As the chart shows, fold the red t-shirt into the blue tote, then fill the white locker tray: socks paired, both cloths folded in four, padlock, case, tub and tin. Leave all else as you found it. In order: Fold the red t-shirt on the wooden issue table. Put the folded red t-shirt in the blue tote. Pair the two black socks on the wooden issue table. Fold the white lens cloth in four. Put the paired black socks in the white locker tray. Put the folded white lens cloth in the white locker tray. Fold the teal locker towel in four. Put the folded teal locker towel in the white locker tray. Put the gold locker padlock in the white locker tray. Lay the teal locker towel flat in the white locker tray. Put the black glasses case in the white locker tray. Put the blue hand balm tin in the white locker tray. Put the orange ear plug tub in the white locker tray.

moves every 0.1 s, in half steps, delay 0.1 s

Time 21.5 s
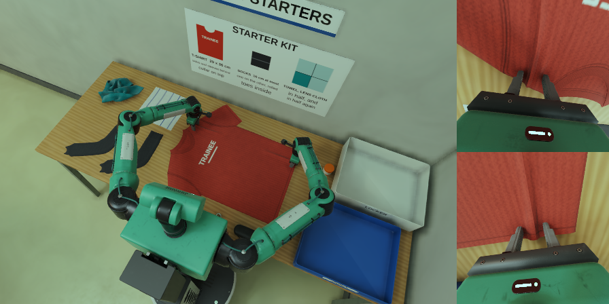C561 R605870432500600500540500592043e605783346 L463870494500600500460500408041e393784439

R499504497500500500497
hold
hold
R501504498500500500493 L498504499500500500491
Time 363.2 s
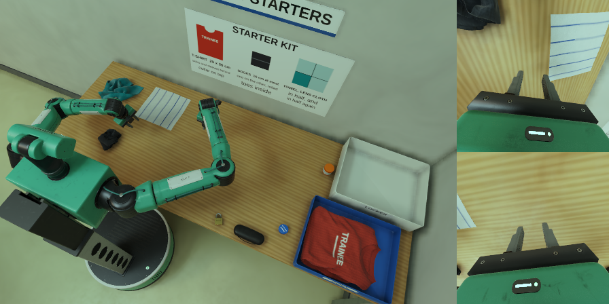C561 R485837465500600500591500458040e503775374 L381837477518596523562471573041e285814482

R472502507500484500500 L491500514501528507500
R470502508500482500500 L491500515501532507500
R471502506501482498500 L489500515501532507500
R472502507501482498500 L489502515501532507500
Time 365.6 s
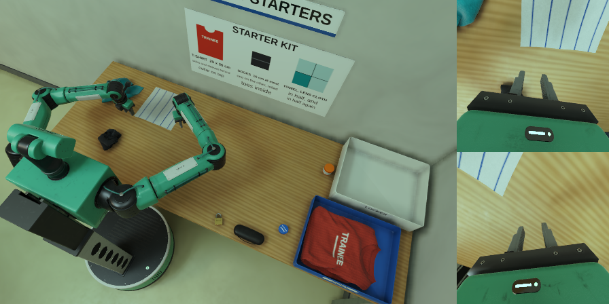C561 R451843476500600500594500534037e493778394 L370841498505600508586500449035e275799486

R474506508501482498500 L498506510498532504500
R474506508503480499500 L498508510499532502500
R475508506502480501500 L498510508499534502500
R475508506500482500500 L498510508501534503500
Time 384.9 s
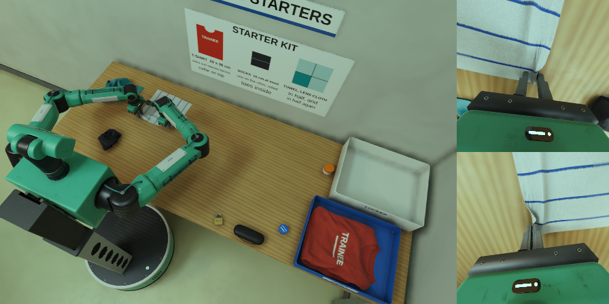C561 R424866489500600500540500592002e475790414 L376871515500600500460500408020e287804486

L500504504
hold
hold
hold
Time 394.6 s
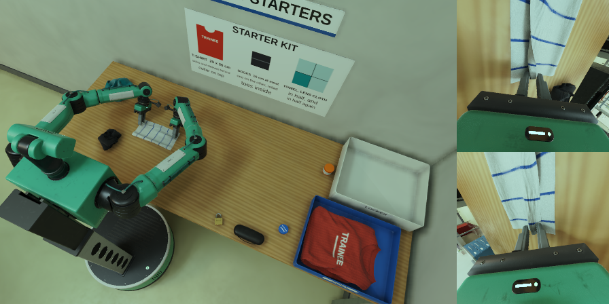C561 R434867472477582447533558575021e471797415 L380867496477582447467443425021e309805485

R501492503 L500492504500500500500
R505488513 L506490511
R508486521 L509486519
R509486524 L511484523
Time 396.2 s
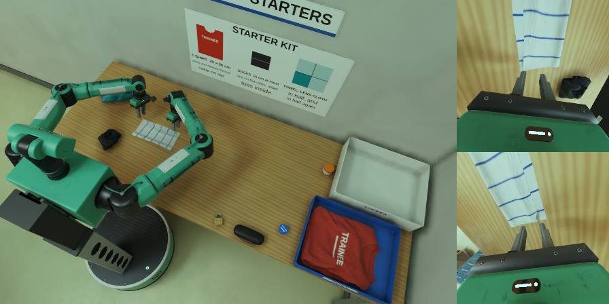C561 R437855479488595471553531579029e479784411 L383854502488595472446470421029e301794489

hold
R497498496501506498503 L490496498503500499503
R496498494502512496505 L480494495503500499506
R495500491504520495500 L465492495505500498500
R493500490505526494503e507496494 L457490493505502498504
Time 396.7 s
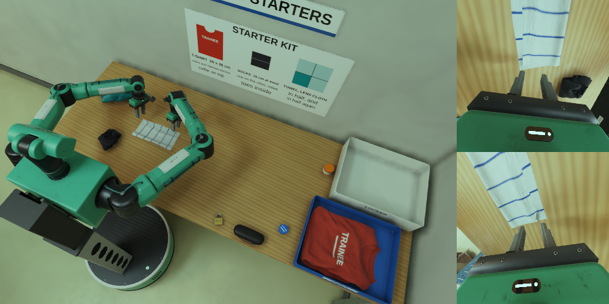C561 R437855478488595472557530577034e480784410 L381854502488595473446471421035e298794489

R493500490503530493500e509492491 L451488492506502496500
R495500491504532491503 L449488492506502496503
R494502489504532491500 L448488493506502496500
R494500489503532493500 L450488494506502496504
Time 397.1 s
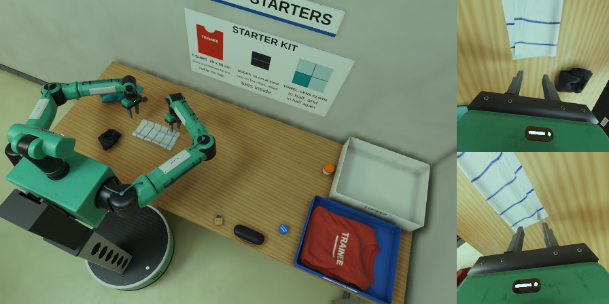C561 R435855477488597478573523564040e483783408 L371852501490597477445476420042e286793489

R494502489503532493500 L451488492506502496500
R496502489504532491505 L449488492507502499504
R493500490504532491500 L448488493507500499500
R493500490503530493503 L450488494506500496503
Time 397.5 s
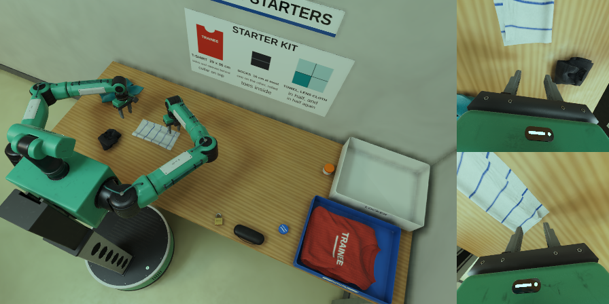C561 R434856475490598484587517546045e485782405 L361850500492598482443481420050e274792487

R494502489505530494500e504494497 L451488492506502496500
R496502489506532492500 L451488492506502496504
R497500488504532491500 L451488492506502496500
R494500489503532493504 L449488492506502496504e449484483
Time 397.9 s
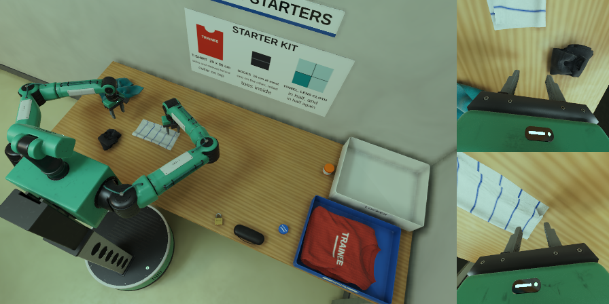C561 R433857473493599489596510525048e487781403 L350848499494599487442486420057e262790484

R496502489503532493500 L450488490507502499500
R494506489505532494500 L450488488507502499505
R495514487504532495500 L449490485505500498500
R495520487504532497500 L449492481506500496506
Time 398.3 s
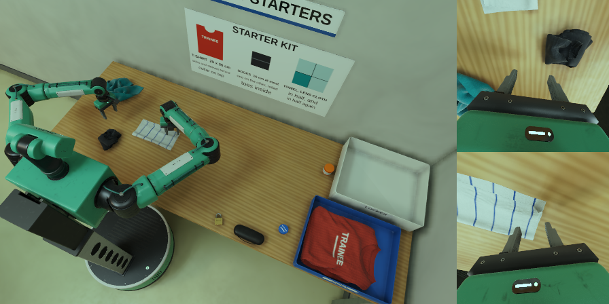C561 R432857471497600494600503502052e487780402 L340846498496600492440491420066e251787480

R494522489504532500500 L448492478506500496500
R494522489504532500500 L448492478505500498505
R495522487504532500500e502508496 L448492478505500498500
R495522487504530500500 L451492477505500498504
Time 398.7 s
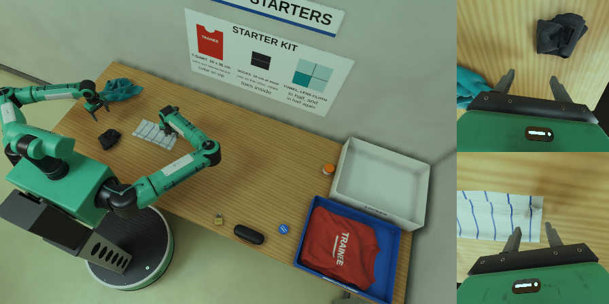C561 R431862469497600497598502479052e489783400 L329844494499600496440496420077e239786474

R495522491504526500500 L456492480505500498500
R497524492503518499500 L464494483503500499503
R498522495501510498500 L475496488
R499520497500504500500 L482498492
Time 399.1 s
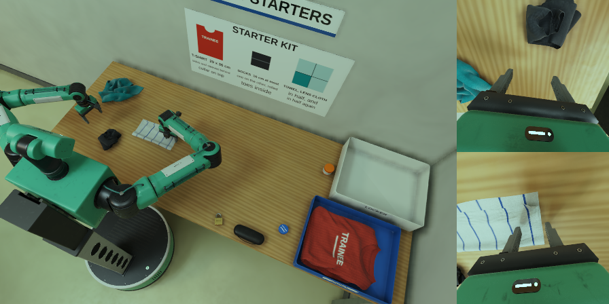C561 R430867467498600501592502462052e489785399 L320843490500600500440500420084e229784467

R501516498 L488498492
R501510498 L492498494
hold
R501500498
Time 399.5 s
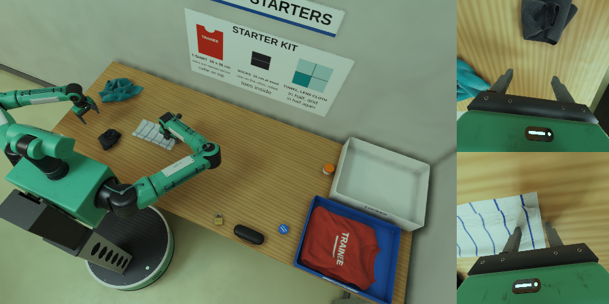C561 R430871467498600501592502460052e488787400 L317843489500600500440500420084e227783464

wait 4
L502498496
hold
hold
hold
R501502498
R501504498502500501494
R498504499
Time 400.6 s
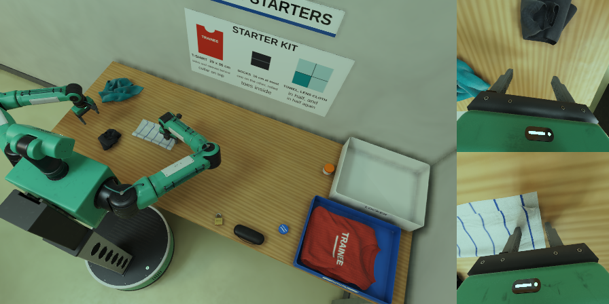C561 R430871467498600501592502460052e488787400 L317843489500600500440500420084e227783464

R493504501502500501486
R488504503
R486502502501500503490
R486502502501500503490
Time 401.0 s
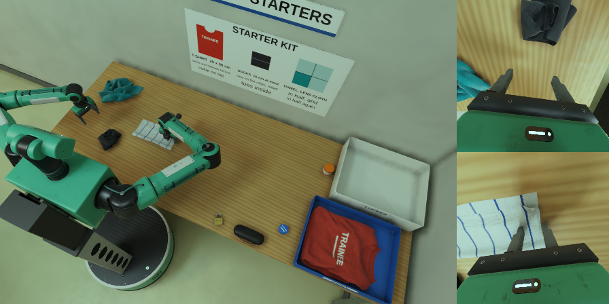C561 R430871467498600501592502460029e488787400 L317843489500600500440500420084e227783464

R490502502501500503494
R490502502
R493502501501500503494
R493502501503500504500
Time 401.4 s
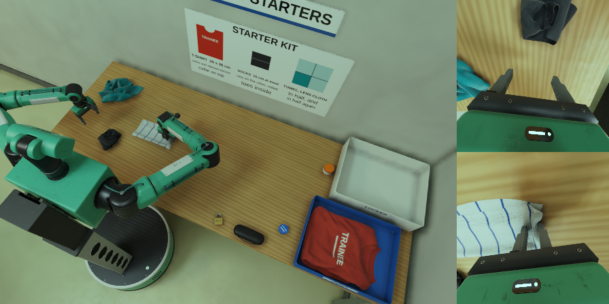C561 R427871468497600501591503460017e487788401 L317843489500600500440500420084e227783464

R494502499
hold
L501498498
R496502498
hold
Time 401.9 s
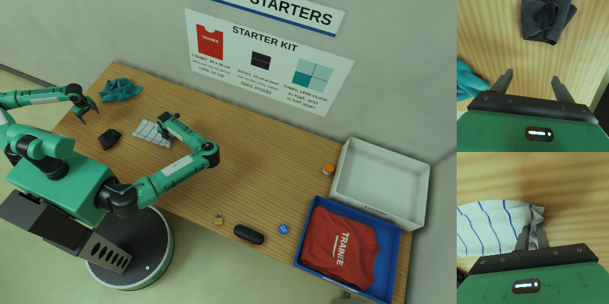C561 R427871469496600502591504460017e487788401 L317843489500600500440500420084e227783464

R496502498501498503494
R496502500
R494502499500500504491
R490502502502500505500
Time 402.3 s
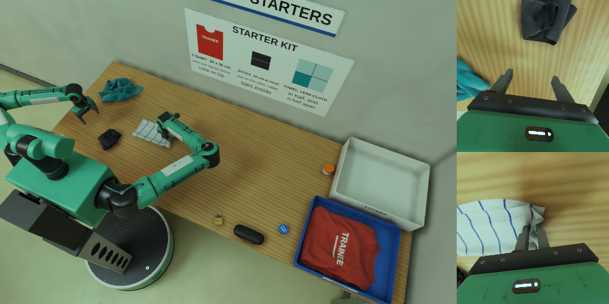C561 R426871469496600502592505460017e487788401 L317843489500600500440500420084e227783464

R490502502504500506500
hold
R496502498501500503500
R496502498501500503495
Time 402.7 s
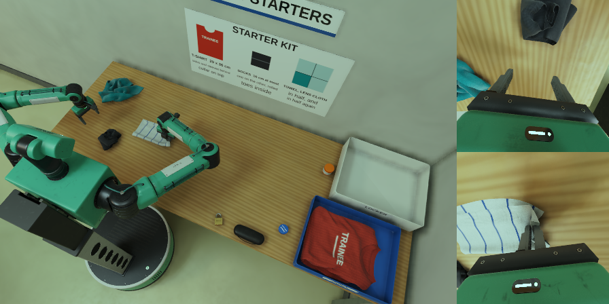C561 R425871469493600503591508460008e487789401 L317843489500600500440500420084e227783464

hold
hold
R502502496
hold
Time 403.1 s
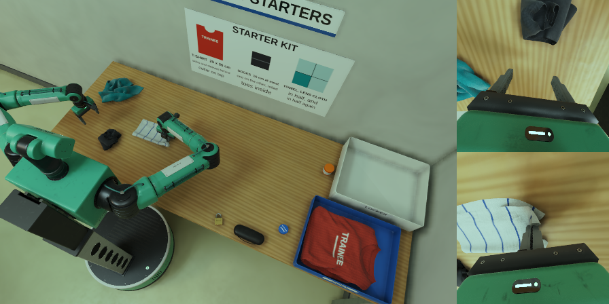C561 R425871469492600504591509460003e487789401 L317843489500600500440500420084e227783464

hold
R501496498499500497500
R498490499496500494500
R496480500494500489500
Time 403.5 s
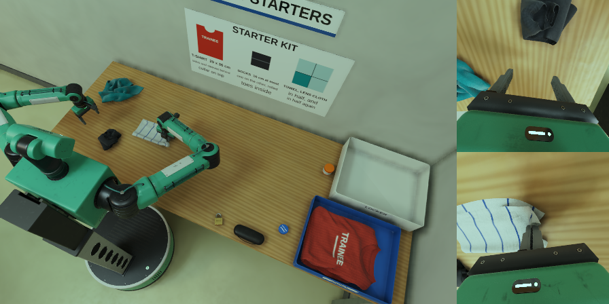C561 R425871469493600503591508460003e487789401 L317843489500600500440500420084e227783464

R493470501494500484500e479474532
R490466502492500483500e474468537
R488466503492500483500
R484470506493500486500
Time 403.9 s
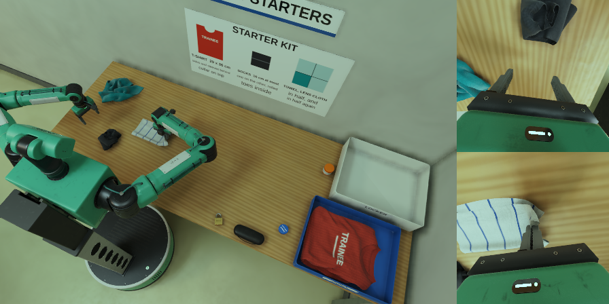C561 R423865470503600498592496460003e483784406 L317843489500600500440500420084e227783464

R481472507495500487500
R481474507496500489500
R481474507496500489500
R487480505497500492500
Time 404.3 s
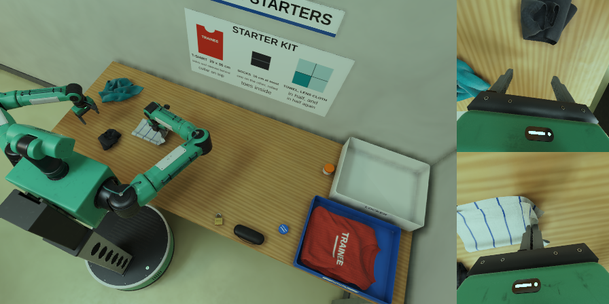C561 R419859472513599494591486460003e478780413 L317843489500600500440500420084e227783464

R492486503498500495500
R497492501499500497500
hold
hold
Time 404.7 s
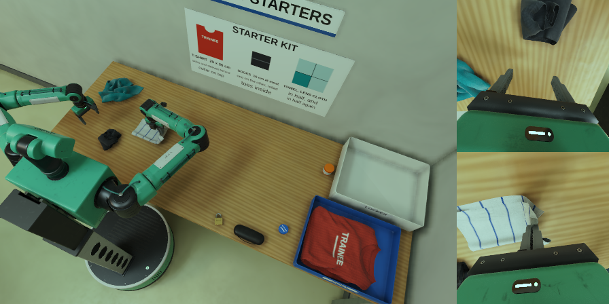C561 R418857473516598493590482461003e474778416 L317843489500600500440500420084e227783464

hold
R494496499499500497500
R488494503498500495500
R477488507495500491500
R471484511494500489500
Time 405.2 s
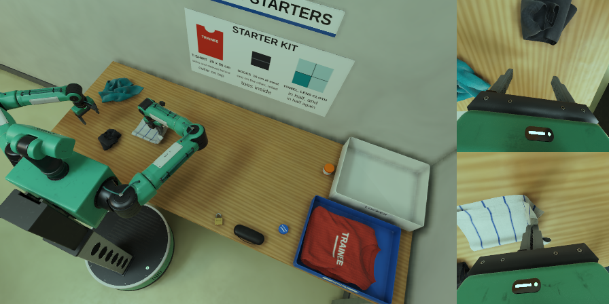C561 R416856474519598492590480461003e472778418 L317843489500600500440500420084e227783464

R465482513495500487500
R465482513495500487500
R465486513493500486500e441486537
R465492513493500486500
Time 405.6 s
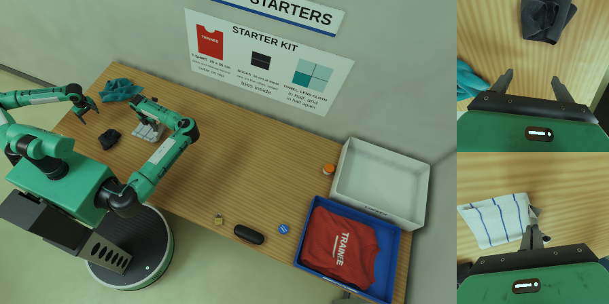C561 R409853477528595488587470462003e463776425 L317843489500600500440500420084e227783464

R465500513495500487500
R465510513495500487500
R465514513497500488500
R466516511496498489500
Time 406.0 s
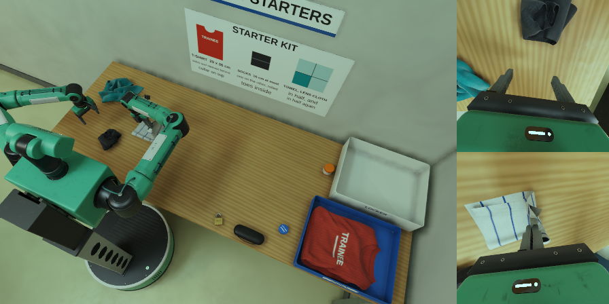C561 R401854481537591483584460463003e450776432 L317843489500600500440500420084e227783464

R466516511494498489500
R465516513494500489500
R465518513496500489500
R469522510498500490500
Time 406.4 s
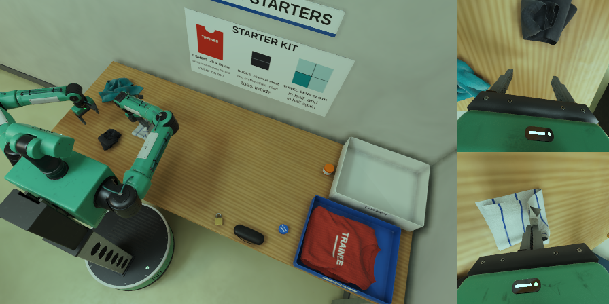C561 R394857484544587480580452465003e437779436 L317843489500600500440500420084e227783464

R472526509497500492500
R474528508497500492500
R474530508497500492500
R474530508497500492500
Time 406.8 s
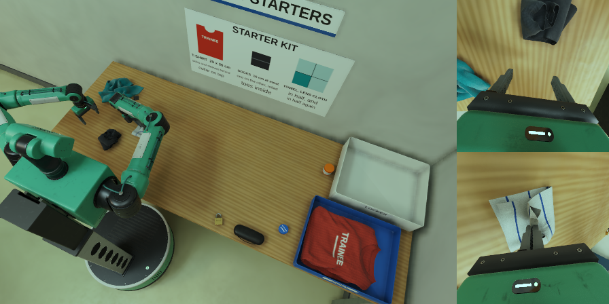C561 R388863487550584478577446466003e426784439 L317843489500600500440500420084e227783464

R480520506
R488512503499498497500
R496506500
R499502497
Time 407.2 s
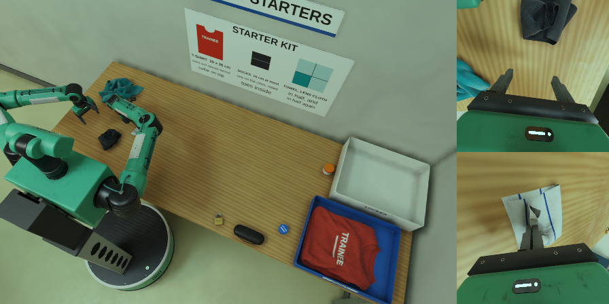C561 R384867489553582477575443468003e417789439 L317843489500600500440500420084e227783464

hold
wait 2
R498498499
R496500500
R493500501
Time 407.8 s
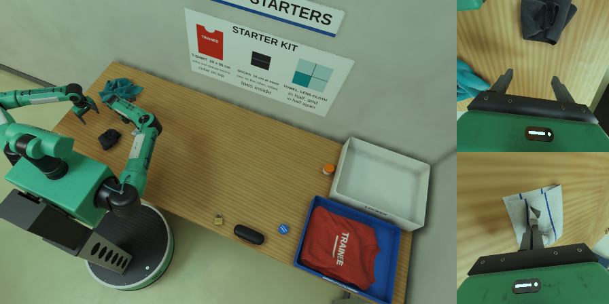C561 R384868489553582477575443468003e416789439 L317843489500600500440500420084e227783464

R494500499
R496498498
hold
hold
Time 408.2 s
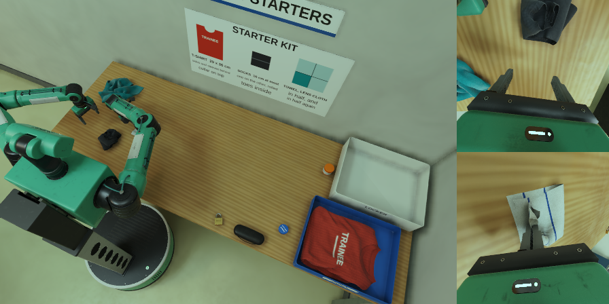C561 R382868489553582477575443468003e414790439 L317843489500600500440500420084e227783464

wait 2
R502498496500500500510
R504496497500500500507
R504494495
R504496495500500500508
